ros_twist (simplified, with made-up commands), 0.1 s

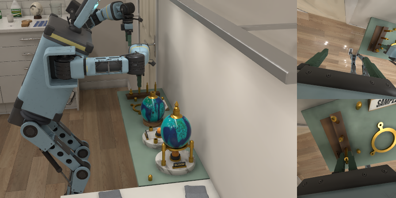R 462 63 884, 0 0 -100, -1 -100 0, 11. L 435 320 1078, 0 0 -100, 0 -100 0, 110. Base. Camera 176 -1940 1694, 15 90 -41, 99 -17 -1

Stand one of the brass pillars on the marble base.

right_twist: {linear: {x: 0.047, y: -0.144, z: 0.166}, angular: {x: 0.00, y: 0.00, z: 0.00}}
right_gripper: {position: 0.000}
left_twist: {linear: {x: 0.000, y: 0.000, z: 0.000}, angular: {x: 0.00, y: 0.00, z: 0.00}}
left_gripper: {position: 0.110}
cmd_vel: {linear: {x: 0.000, y: 0.000}, angular: {z: 0.00}}
